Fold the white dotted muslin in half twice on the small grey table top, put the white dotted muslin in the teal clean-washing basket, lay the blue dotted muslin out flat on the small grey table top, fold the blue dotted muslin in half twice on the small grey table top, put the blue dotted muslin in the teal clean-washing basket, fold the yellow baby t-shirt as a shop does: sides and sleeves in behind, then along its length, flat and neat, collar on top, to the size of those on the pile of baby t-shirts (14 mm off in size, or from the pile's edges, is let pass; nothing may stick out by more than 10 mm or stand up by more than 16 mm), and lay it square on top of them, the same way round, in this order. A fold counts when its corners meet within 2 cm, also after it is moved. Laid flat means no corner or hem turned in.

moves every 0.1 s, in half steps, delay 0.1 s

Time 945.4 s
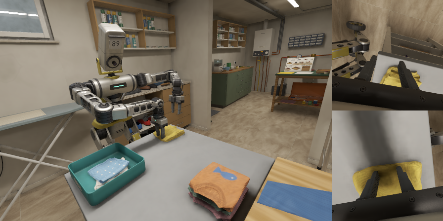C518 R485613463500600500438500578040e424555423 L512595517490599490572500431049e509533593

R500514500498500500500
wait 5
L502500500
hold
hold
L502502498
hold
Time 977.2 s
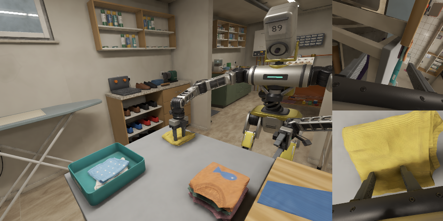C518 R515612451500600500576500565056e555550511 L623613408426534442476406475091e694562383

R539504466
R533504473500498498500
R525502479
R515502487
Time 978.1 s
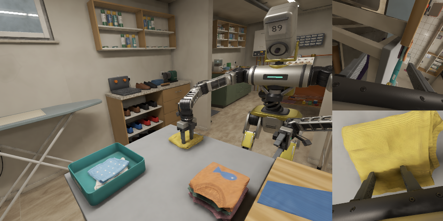C518 R524612443500600500575500567056e556551507 L623613408426534442476406475091e694562383

R533502473
R541502466500498500500
R544502464
R546502464500498500500
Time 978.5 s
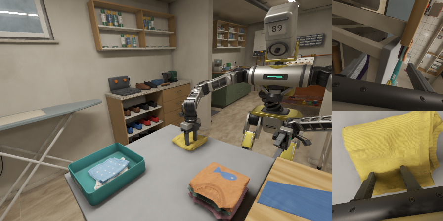C518 R531612437500600500574500568056e557552503 L623613408426534442476406475091e694562383

R548504464
R550504464500498500500e509498476
R550502464
R550502464500498500500
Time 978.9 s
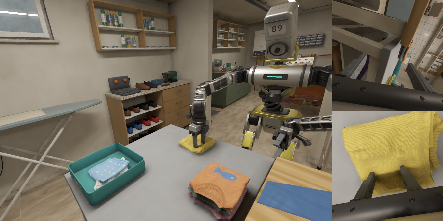C518 R542612428500600500573500568056e559552498 L623613408426534442476406475091e694563383

R550502464
R553502466500498500500
R553502468
R553502468500498500500
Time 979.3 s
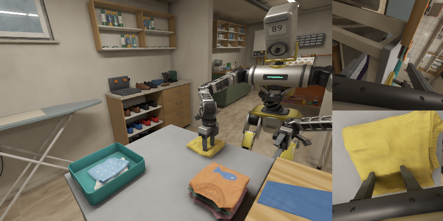C518 R551612422500600500572500569056e562553492 L623613408426534442476406475091e694563383

R553502470
R555502470500498500500
R555502472
R557502473498498500500
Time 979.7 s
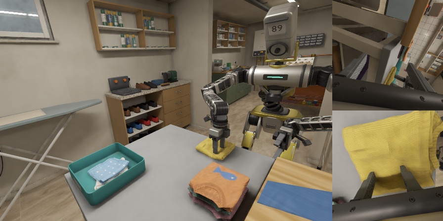C518 R564611415500600500571500570056e566554486 L623613408426534442476406475091e694563383

R557504477
R557502479500498500500
R557502481e517496477
R557504485
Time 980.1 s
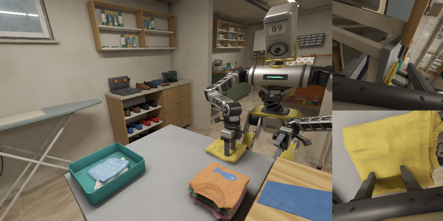C518 R574611411500600500570500571056e570554482 L623613408426534442476406475091e694562383

R558502491
R556502496
R544502500
R532504505
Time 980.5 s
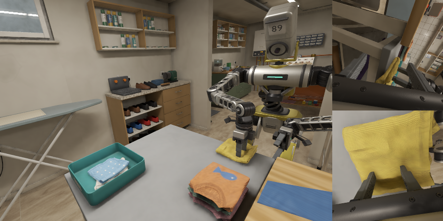C518 R586611409500600500570500571056e572555479 L623613408426534442476406475091e694562383

R518504505
hold
hold
hold
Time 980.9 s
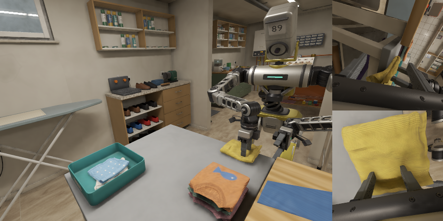C518 R589612409500600500570500571056e572555479 L623613408426534442476406475091e694562383

hold
hold
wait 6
L494502496498500502503
L486502493498502504509e504508504
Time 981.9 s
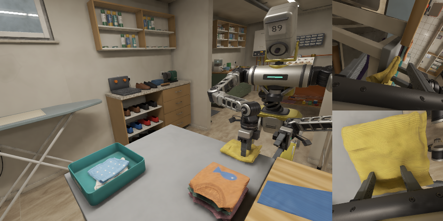C518 R589612409500600500570500571056e572555479 L622613407426533442477406476094e694563383

L478504491496502504500e500510504
L474506491494502504504
L468506495494502506500
L468506499494502506500
